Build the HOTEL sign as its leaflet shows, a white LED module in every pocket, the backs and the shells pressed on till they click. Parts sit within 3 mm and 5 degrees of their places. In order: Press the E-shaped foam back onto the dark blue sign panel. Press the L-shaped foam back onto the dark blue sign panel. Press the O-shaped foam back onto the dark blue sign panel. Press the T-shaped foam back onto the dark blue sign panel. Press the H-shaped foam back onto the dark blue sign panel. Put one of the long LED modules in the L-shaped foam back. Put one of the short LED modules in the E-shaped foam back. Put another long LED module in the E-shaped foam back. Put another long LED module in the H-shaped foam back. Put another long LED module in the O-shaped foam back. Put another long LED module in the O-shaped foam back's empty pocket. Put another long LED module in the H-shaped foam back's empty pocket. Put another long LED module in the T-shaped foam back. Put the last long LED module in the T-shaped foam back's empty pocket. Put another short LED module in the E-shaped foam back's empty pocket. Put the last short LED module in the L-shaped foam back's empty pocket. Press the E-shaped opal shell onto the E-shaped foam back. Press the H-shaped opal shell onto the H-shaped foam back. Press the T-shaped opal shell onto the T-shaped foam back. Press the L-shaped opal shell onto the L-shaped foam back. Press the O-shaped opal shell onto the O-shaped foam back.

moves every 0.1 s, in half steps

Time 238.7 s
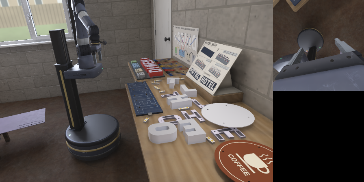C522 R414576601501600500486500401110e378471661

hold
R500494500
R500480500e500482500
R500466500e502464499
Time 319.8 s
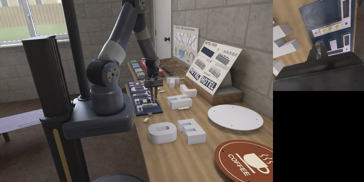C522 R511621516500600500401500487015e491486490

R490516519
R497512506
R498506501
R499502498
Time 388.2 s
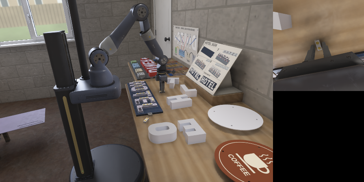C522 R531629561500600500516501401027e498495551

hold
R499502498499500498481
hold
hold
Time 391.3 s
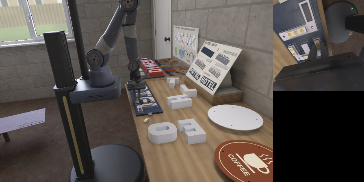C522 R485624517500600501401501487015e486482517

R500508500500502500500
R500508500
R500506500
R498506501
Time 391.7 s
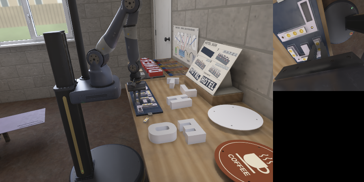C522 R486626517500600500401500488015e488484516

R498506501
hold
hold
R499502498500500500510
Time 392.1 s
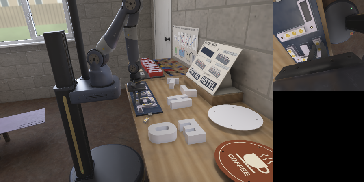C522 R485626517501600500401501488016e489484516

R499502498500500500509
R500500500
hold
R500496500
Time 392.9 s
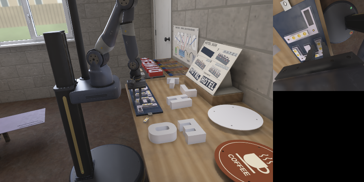C522 R486621514501600500400501492024e482479515

R517480416500530500500
R518494402500534500500
R519504395501538502500
R521510394498538501500
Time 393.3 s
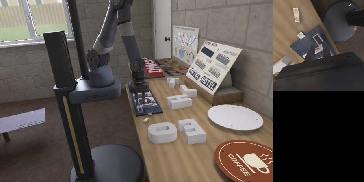C522 R491619492501600501402500520027e475478503

R520514397498538501500
R519516404498536501500
R518516414498532501500
R513514430498524501500
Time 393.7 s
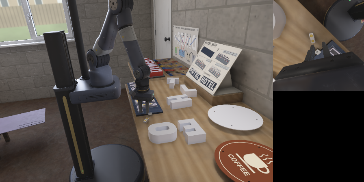C522 R494622474500600501409500542027e475484490

R507512453500516500500
R505510475499510498500
R503508489
hold
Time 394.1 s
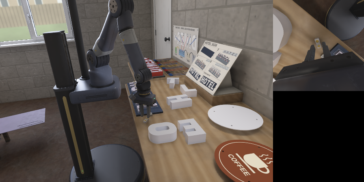C522 R496624467501600501413500550027e476487486

hold
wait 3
R499500503
hold
hold
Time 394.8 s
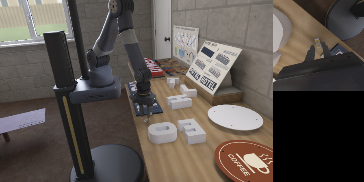C522 R496624467501600500413500549027e476487486

hold
R501514502500502500500
R504526503
R501528502
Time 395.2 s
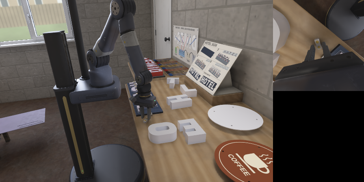C522 R496627467501600500413500550027e478489484

R498522501
R498512501
R500504500500500500481
hold
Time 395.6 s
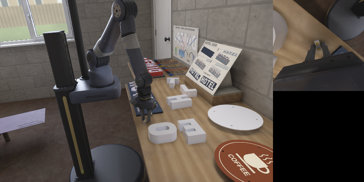C522 R496630467501600500413500550021e479492483

hold
hold
hold
R498498501
R499494503
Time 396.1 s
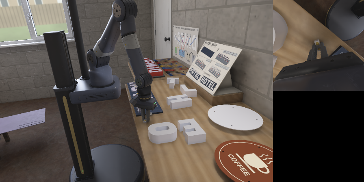C522 R496630467501600500413500550015e479492483

R498484505500498500500
R496472514500490500500
R488462538500474500500
R483460561500456500500
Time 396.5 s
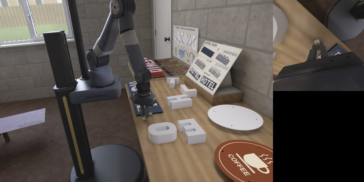C522 R495625471500600500409500542015e477487487

R479470577500444500500
R478486582500442500500
R480498574500448500500
R483504561500458500500
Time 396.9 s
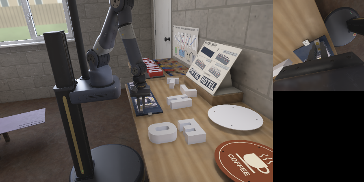C522 R491621487500600500400500502015e477481497

R488508541502472499500
R493510522503484501500
R496508509
R499506503
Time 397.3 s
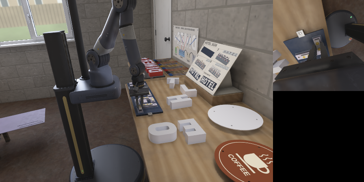C522 R489623493500600501401500488015e479482499

hold
hold
hold
R500506500499500498500
R498510501
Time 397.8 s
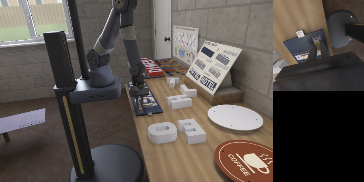C522 R489624493500600500401500488015e480483499

R498510501
R500508500
R500508500
R500506500
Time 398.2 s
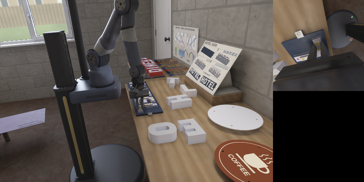C522 R489626493500600500401501488015e482485498

hold
hold
R500500500
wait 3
R498500501500500500510
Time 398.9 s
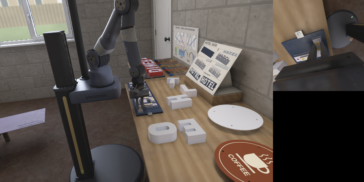C522 R489626493501600500401501488016e482485498

R498500501500500500509
hold
hold
R500494500
R500480500
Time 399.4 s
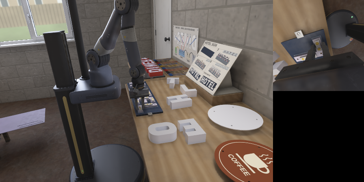C522 R489626493500600500401501488024e481484498

R507468492
R524464473498500501500
R543468452498500501540
R559476437500500500540
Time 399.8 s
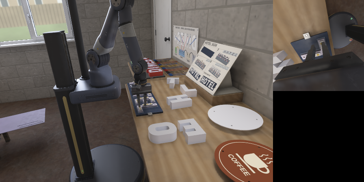C522 R494619488500600500401500488027e476480500

R569484425500500500540
R572494423500500500540
R572498423500500500539
R571498424
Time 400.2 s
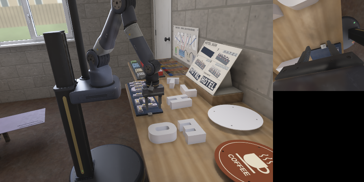C522 R509617472500600500401500488063e479484494

R571496424
R571496424
R572496426
R572496423
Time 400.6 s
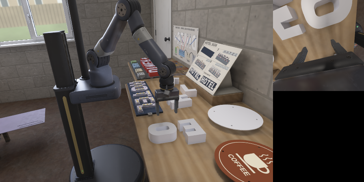C522 R523616457500600500401500488084e484492488

R571496424
R568496428
R566498431
R557500441
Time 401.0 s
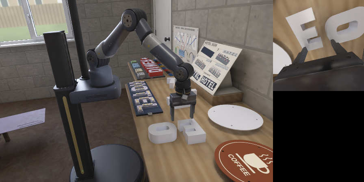C522 R539615441500600500401500488084e490505481

R542500455
R527500470
R514502484
R506504494
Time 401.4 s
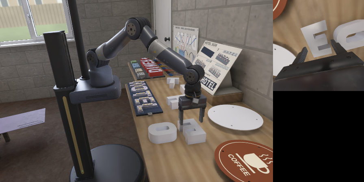C522 R547616432500600500401500487084e493512477

hold
hold
R498498501
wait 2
R500510500
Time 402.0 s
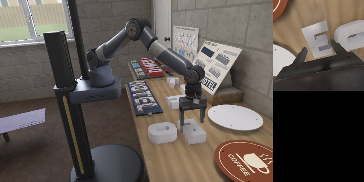C522 R548616432500600500401500487084e493513477

R499522498
R499532498
R498534501
R499526503
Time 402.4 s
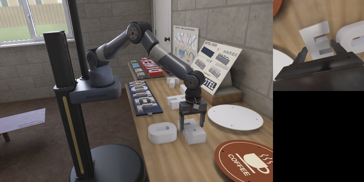C522 R548621431500600500401500487084e495517476

R499518503
hold
R498502501500500500472
hold
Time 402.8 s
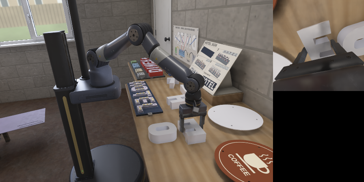C522 R548625431500600500401500487078e495519476

hold
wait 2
R498496501
R498494501
R497482511500496500500
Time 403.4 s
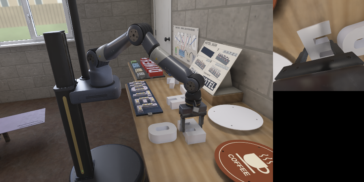C522 R548625431500600500401500487074e495518476

R493468526500488500500
R485460553499476498500
R477458580500466500500
R472462596500458500500
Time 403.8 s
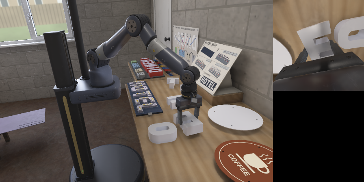C522 R546619439501600500403501475074e493507482

R467470604501454502500
R462480604501454502500
R459484603501454502500
R454486601502454499500
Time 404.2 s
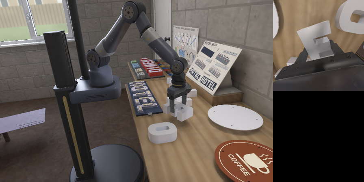C522 R538613462500600500417500444074e489493494

R450488599502454499500
R449488600501454502500
R446488599501452502500
R442488596500452500500
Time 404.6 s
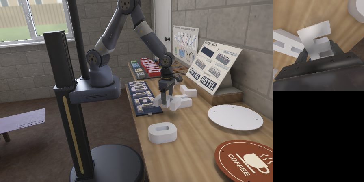C522 R526611486500600500446500416074e484483505

R439490594502452499500
R436492593503454501500
R432494590501454502500
R430500587500454500500
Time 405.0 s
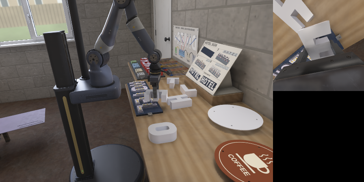C522 R512610506500600500478500402074e478476516

R430506582500454500500
R439516568500460500500
R451522553503470501500
R468524533503482501500
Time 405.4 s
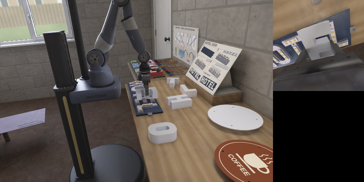C522 R499613521501600500508500400074e476474524

R483520516500492500500
R494514506500496500500
R498508501
hold
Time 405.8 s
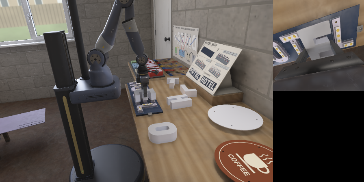C522 R497617523500600500513500401074e480476525

hold
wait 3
R501500497
hold
hold
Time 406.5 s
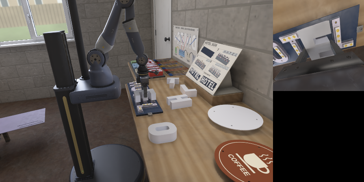C522 R497617523501600500513500401074e480477525

hold
R497502499
R497504499
R497512499
R497518499
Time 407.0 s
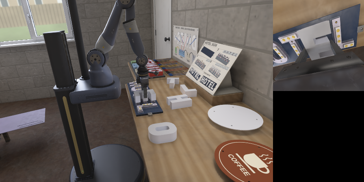C522 R497618523501600500513500401074e482478525

R499520498
R500518500
R498518501
R499518498
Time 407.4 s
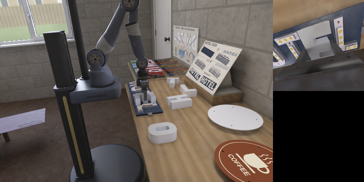C522 R497623523500600500512500401074e487481524

R499514498
R499518498
hold
R499516498
R499508498
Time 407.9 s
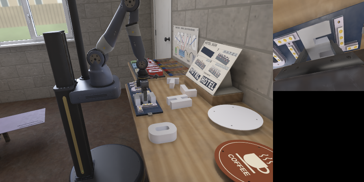C522 R497623523501600500512500401074e487481524

R499498498
R499496498
hold
hold
R499498498
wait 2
